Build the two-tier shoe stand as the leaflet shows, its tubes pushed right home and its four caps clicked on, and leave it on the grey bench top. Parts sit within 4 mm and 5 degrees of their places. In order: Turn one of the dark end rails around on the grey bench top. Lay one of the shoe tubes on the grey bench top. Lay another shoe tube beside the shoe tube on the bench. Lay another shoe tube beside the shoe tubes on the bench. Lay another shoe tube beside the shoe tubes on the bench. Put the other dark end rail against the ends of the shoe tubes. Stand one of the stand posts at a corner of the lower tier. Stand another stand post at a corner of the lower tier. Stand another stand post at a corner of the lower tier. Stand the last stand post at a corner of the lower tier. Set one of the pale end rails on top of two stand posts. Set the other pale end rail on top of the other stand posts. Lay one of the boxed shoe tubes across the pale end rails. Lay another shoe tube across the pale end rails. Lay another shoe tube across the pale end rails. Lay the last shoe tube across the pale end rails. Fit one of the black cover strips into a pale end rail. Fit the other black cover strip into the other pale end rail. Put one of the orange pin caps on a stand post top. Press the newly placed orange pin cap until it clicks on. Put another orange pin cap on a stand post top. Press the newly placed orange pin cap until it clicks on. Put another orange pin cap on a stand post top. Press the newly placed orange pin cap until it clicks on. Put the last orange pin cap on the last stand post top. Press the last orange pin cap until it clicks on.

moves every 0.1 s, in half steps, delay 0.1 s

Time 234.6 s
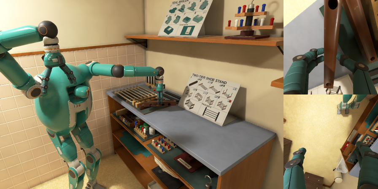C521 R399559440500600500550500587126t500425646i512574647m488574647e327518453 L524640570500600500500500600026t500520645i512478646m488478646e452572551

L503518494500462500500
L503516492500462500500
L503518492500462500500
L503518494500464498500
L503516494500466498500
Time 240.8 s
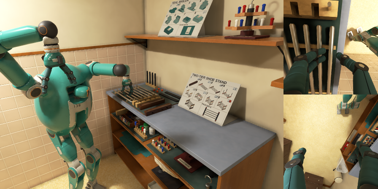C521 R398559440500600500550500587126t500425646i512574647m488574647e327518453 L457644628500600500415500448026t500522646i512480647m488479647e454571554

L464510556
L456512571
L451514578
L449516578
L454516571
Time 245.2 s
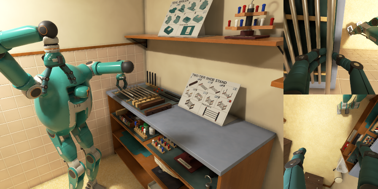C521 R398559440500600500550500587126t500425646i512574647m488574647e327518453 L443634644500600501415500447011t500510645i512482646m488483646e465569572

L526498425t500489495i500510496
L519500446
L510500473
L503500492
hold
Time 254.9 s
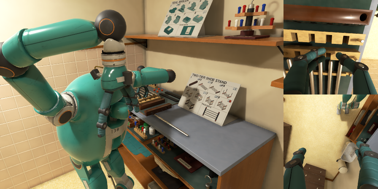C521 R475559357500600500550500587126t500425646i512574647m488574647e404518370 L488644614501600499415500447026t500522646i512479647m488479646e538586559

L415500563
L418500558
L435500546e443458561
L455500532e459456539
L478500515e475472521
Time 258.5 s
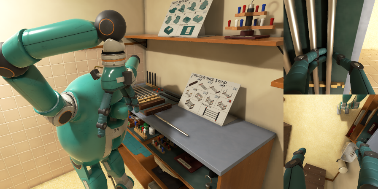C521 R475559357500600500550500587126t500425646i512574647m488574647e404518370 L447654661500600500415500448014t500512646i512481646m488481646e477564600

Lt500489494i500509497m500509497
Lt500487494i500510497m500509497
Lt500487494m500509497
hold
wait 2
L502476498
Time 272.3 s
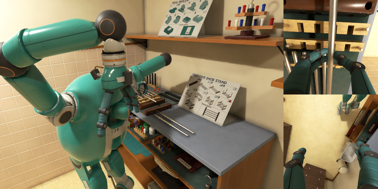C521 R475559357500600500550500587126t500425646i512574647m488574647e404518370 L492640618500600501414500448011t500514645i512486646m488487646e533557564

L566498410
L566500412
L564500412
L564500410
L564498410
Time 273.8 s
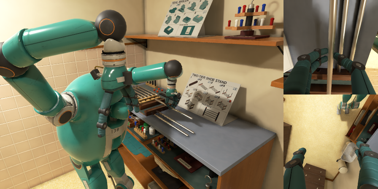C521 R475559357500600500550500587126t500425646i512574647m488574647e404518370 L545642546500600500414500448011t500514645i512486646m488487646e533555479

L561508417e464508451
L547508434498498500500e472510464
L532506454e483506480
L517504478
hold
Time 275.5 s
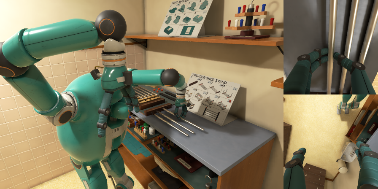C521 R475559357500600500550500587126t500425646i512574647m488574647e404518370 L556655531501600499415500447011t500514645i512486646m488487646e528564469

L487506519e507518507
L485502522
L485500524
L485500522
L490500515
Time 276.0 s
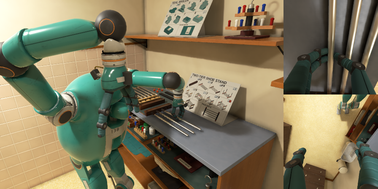C521 R475559357500600500550500587126t500425646i512574647m488574647e404518370 L552657537501600499415500447011t500514645i512486646m488487646e530569471

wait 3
Lt500490496i500508497m500507498
Lt500497499i500503499m500503499
Lt500501500i500499500m500499500
Lt500502500i500498500m500498500
Lt500503500i500497500m500497500
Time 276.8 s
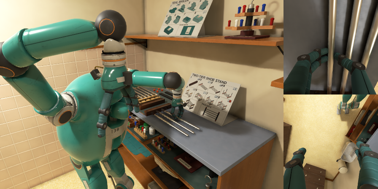C521 R475559357500600500550500587126t500425646i512574647m488574647e404518370 L552657538501600499415500447013t500516645i512486647m488486646e531569472

Lt500504500i500495500m500496500
Lt500504500m500495500
Lt500503500
hold
Lt500501500i500499500
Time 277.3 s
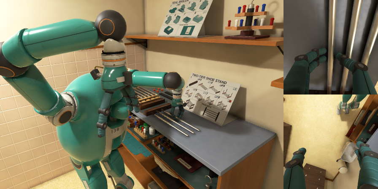C521 R475559357500600500550500587126t500425646i512574647m488574647e404518370 L552657538501600499415500447023t500520645i512480647m488481646e531569472

L500496500
L500478500
L495458505t500501500i500499500m500499500
L480454532
L460460559
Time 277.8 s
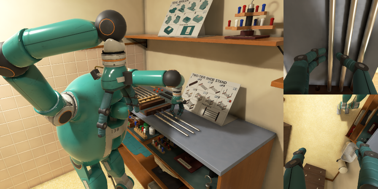C521 R475559357500600500550500587126t500425646i512574647m488574647e404518370 L551651539501600499415500448025t500522645i512479647m488479647e531566472

L449470578
L446478586
L444482585e540490580
L442486585e537492586
L442490587e532498591
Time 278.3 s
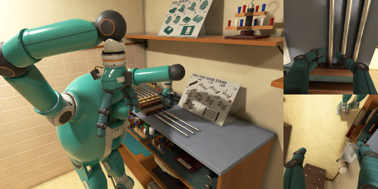C521 R475559357500600500550500587126t500425646i512574647m488574647e404518370 L537644560501600498415500447026t500522645i512479647m488479647e539562488

L442492587e530504595
L444496587e523508598
L442500587e519514601
L444500587502500500500e510508604
L442502587
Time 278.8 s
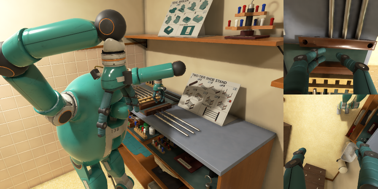C521 R475559357501600500550500587126t500425646i512574647m488574647e404518371 L521643584501600499415500448026t500522645i512479647m488479647e546563514

L442500587
L442500587
L442502587
L444502587502502502500
L444500587
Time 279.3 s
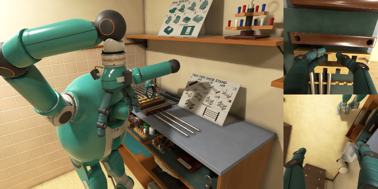C521 R475559357500600500550500587126t500425646i512574647m488574647e404518370 L505643607501600499415500448026t500522645i512479647m488479647e544565543

L442500587
L442500587
L444500587
L445500583
L447502578
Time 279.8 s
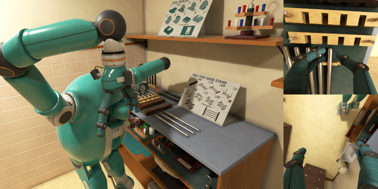C521 R475559357500600500550500587126t500425646i512574647m488574647e404518370 L490643630500600499414499448026t500522645i512479647m488479647e532565568

L457500563
L472500545
L487500522
hold
L500500500
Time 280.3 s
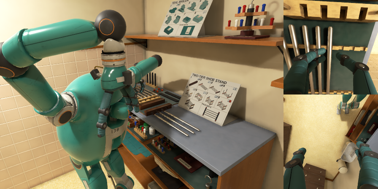C521 R475559357500600500550500587126t500425646i512574647m488574647e404518370 L482643643500600499414500448026t500522645i512479647m488479647e519562582

hold
L498500502
L490504515
L479506534e458480527
L469508554e425470545
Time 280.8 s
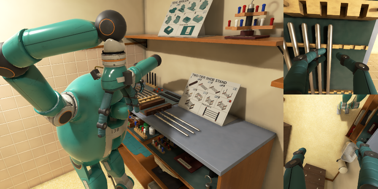C521 R475559357500600500550500587126t500425646i512574647m488574647e404518370 L480643645500600500414499448026t500522645i512479647m488479647e517562583

L461512567
L454516577
L453514579e390522550
L458516573
L463522564
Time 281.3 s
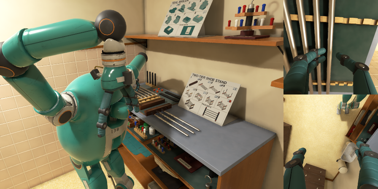C521 R475559357500600500550500587126t500425646i512574647m488574647e404518370 L469646663500600500415500448026t500522645i512479647m488479647e492559596

L472528545
L489532523502500500500
L499536510
L501532504
L502520500
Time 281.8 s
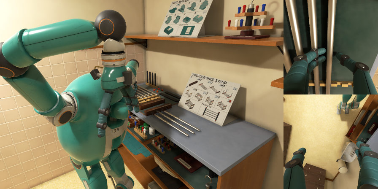C521 R475559357500600500550500587126t500425646i512574647m488574647e404518370 L464654671499600500415499448025t500522645i512480647m488480646e475572601

hold
Lm500498501
hold
Lt500496500i500503500m500502501
L502504500t500495500i500504500m500503500
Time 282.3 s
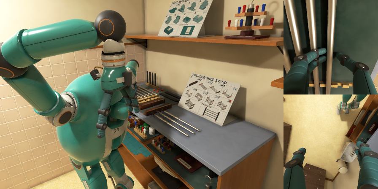C521 R475559357500600500550500587126t500425646i512574647m488574647e404518370 L464655672500600501414501448024t500522645i512481646m488481646e474573601

L502496500m500504500
L500496498t500495500i500504500m500504500
L500496498t500495500i500504500m500504500
Lt500495500i500504500m500504500
Lt500498499i500501500m500501500
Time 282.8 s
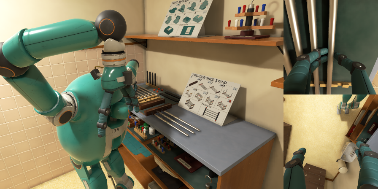C521 R475559357500600500550500587126t500425646i512574647m488574647e404518370 L464654672500600500415500448013t500516646i512485647m488485647e475572601

Lt500493497i500505498m500505498
L500494500t500488494i500509496m500509496
L502474498t500487494i500510496m500510496
L507454491t500487494i500511496m500511496
L524458469
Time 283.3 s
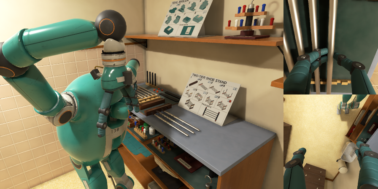C521 R475559357500600500550500587126t500425646i512574647m488574647e404518370 L465651671499600500415500448011t500514645i512486646m488486646e476571601

L541470447
L551478432
L557480421
L562482413
L564484410e604480431
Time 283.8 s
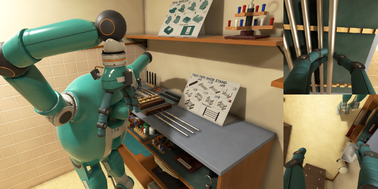C521 R475559357500600500550500587126t500425646i512574647m488574647e404518370 L477643655499600501415500448011t500514645i512486646m488486646e501558592

L566486410e593480426
L566486410
L564490410
L566494410
L566496410
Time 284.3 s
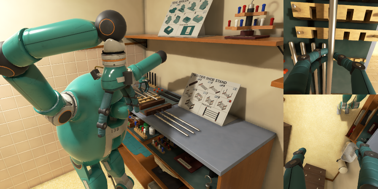C521 R475559357500600500550500587126t500425646i512574647m488574647e404518371 L495640631499600501415500448011t500514645i512486646m488486646e526554572

L564498412
L566498412
L566498410
L566500410
L566500412500498500500
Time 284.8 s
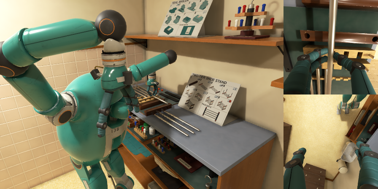C521 R475559357500600500550500587126t500425646i512574647m488574647e404518371 L513640607499600500415500448011t500514645i512486646m488486646e539550547

L566498412
L564498410e512502395
L566498410
L566500412
L566500412
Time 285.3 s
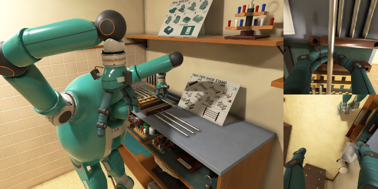C521 R475559357500600500550500587126t500425646i512574647m488574647e404518371 L531640583499600501415500447010t500514645i512486646m488486646e543549519

L564502412
L566504412
L568506412e478502424
L566508412
L566508412
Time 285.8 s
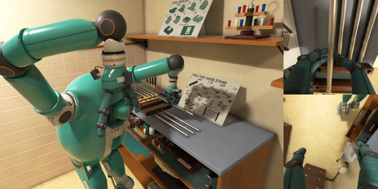C521 R475559357500600500550500587126t500425646i512574647m488574647e404518371 L549641559499600501415500447010t500514645i512486646m488486646e538550494

L566508412
L564510414
L556510425
L542508441e485506474
L527504463
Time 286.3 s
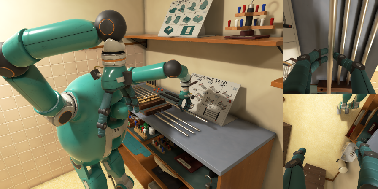C521 R475559357500600500550500587126t500425646i512574647m488574647e404518370 L565644537499600501415500447010t500514645i512486646m488486646e532555478

L512500483
hold
hold
L497520506498500498500e506524499
L494542511e512548500
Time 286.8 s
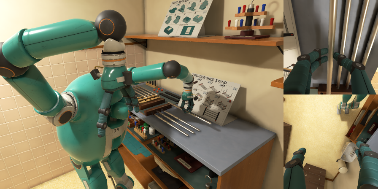C521 R475559357500600500550500587126t500425646i512574647m488574647e404518370 L568644534500600500415500447010t500514645i512486646m488486646e531555476

L494554513498498498500e515550506
L494552513
L490538517498500500500
L487522519
L487510520
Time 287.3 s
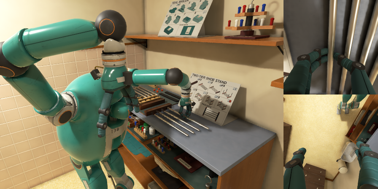C521 R475559357500600500550500587126t500425646i512574647m488574647e404518370 L566657538501600499415500447011t500514645i512486646m488486646e534565478

L487504520
L485500522
L485498524
L490500517
hold
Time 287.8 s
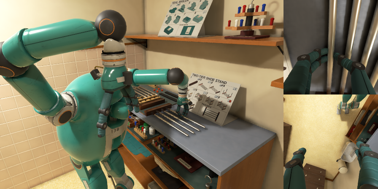C521 R475559357500600500550500587126t500425646i512574647m488574647e404518370 L562657544501600498415500447010t500514645i512486646m488486646e537566481

hold
hold
Lt500488496
hold
hold
L500498498
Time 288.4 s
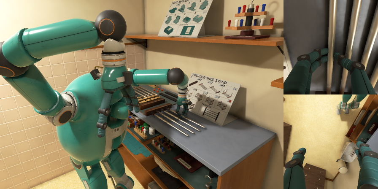C521 R475559357500600500550500587126t500425646i512574647m488574647e404518370 L562658544501600498415500447011t500514645i512486646m488487646e537566482

hold
hold
hold
Lt500494498i500506498m500505498
Lt500500499i500501500m500501500
L500500500t500501500i500498500m500498500
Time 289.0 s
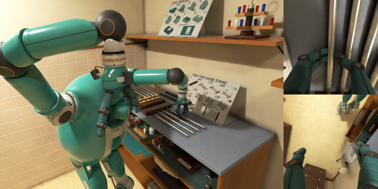C521 R475559357500600500550500587126t500425646i512574647m488574647e404518371 L562657543501600498415500447011t500515646i512486646m488486646e537566482

Lt500502500i500497500m500497500
Lt500503500i500496500m500496500
Lt500505500i500495500m500495500
hold
hold
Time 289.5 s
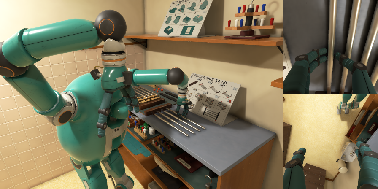C521 R475559357500600500550500587126t500425646i512574647m488574647e404518370 L562657543501600498415500447021t500520646i512481647m488481646e537566482

hold
hold
L500488500
L498464502
L489454509500506500500t500508500i500492500m500492500
L473464521500520500500
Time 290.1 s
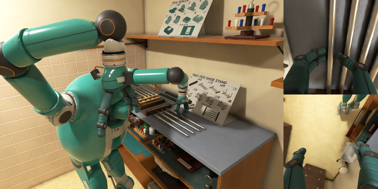C521 R475559357500600500550500587126t500425646i512574647m488574647e404518370 L562654544501600498415500447024t500521646i512480647m488480646e536564481

L460478531500530500500
L453486536500536498500
L451490538500538498500e509482525
L451492538502538500500e510484530
L451492538502536500500
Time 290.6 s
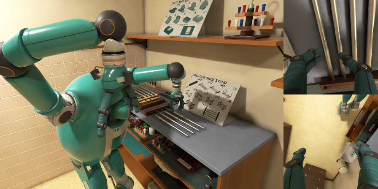C521 R475559357500600500550500587126t500425646i512574647m488574647e404518371 L551648551502600498404501471040t500529646i512472647m488472647e537558485

L451492538500538500500
L451490538500538500500
L449492538502538500500
L450492540502538500500
L451492538500538500500
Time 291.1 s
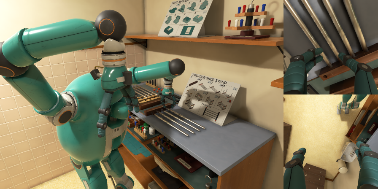C521 R475559357500600500550500587126t500425646i512574647m488574647e404518371 L538645562501600499400501505040t500529646i512472647m488472647e540556494

L451492538500538500500
L451492538502538500500e510492548
L451490538502538500500
L451490538502538500500
L450492540502538500500
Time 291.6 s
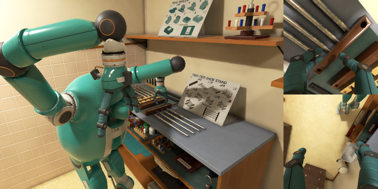C521 R475559357500600500550500587126t500425646i512574647m488574647e404518370 L525643572501600499408501539040t500529646i512472647m488472647e543554507

L449492538502538502500
L449492538502538502500
L451492538500538500500
L453492538500538500500
L453492536502536500500
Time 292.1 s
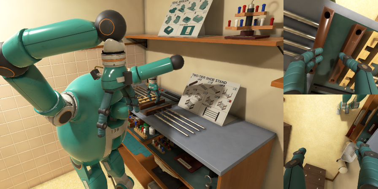C521 R475559357500600500550500587126t500425646i512574647m488574647e404518370 L511641582500600499427500568040t500529646i512472647m488472647e545554522

L459494533502532500500
L469494524502524500500
L480496515500514500500
L491498505500506500500
hold
